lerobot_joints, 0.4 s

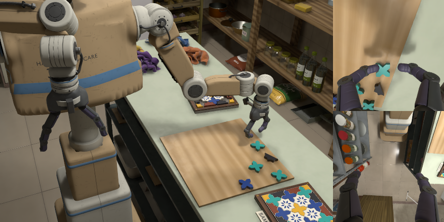R joints 130 -2 -110 72 -83 44 70, 401 -83 1239, 0 0 -100, 0 100 0, 126, tips 0 -74 146, 0 74 147. L joints 8 20 74 74 -27 -96 -122, 166 655 848, -1 0 -100, -27 96 1, 38, tips 0 28 130, 0 -27 131. Torso joints 632. Base. Camera 1169 -163 1843, -75 32 -58, 39 92 0
{"right_j1.pos": 129.7, "right_j2.pos": -2.5, "right_j3.pos": -110.1, "right_j4.pos": 72.2, "right_j5.pos": -83.5, "right_j6.pos": 43.9, "right_j7.pos": 70.0, "right_grip.pos": 100, "right_thumb_x.pos": 0.0, "right_thumb_y.pos": -74.4, "right_thumb_z.pos": 146.1, "right_index_x.pos": 0.0, "right_index_y.pos": 73.6, "right_index_z.pos": 146.7, "left_j1.pos": 8.3, "left_j2.pos": 20.4, "left_j3.pos": 73.6, "left_j4.pos": 73.9, "left_j5.pos": -27.1, "left_j6.pos": -96.3, "left_j7.pos": -122.1, "left_grip.pos": 30, "left_thumb_x.pos": 0.0, "left_thumb_y.pos": 27.5, "left_thumb_z.pos": 130.1, "left_index_x.pos": 0.0, "left_index_y.pos": -27.1, "left_index_z.pos": 131.0, "t1.pos": 632.4, "forward.pos": 0.0, "left.pos": 0.0, "turn_left.pos": 0.0}

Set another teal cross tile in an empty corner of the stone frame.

{"right_j1.pos": 129.7, "right_j2.pos": -2.4, "right_j3.pos": -110.0, "right_j4.pos": 72.3, "right_j5.pos": -83.5, "right_j6.pos": 43.9, "right_j7.pos": 70.1, "right_grip.pos": 100, "right_thumb_x.pos": 0.0, "right_thumb_y.pos": -74.4, "right_thumb_z.pos": 146.1, "right_index_x.pos": 0.0, "right_index_y.pos": 73.6, "right_index_z.pos": 146.7, "left_j1.pos": 9.5, "left_j2.pos": 21.8, "left_j3.pos": 67.2, "left_j4.pos": 67.2, "left_j5.pos": -26.0, "left_j6.pos": -90.5, "left_j7.pos": -120.0, "left_grip.pos": 30, "left_thumb_x.pos": 0.0, "left_thumb_y.pos": 27.1, "left_thumb_z.pos": 130.1, "left_index_x.pos": 0.0, "left_index_y.pos": -27.2, "left_index_z.pos": 130.9, "t1.pos": 632.4, "forward.pos": 0.0, "left.pos": 0.0, "turn_left.pos": 0.0}
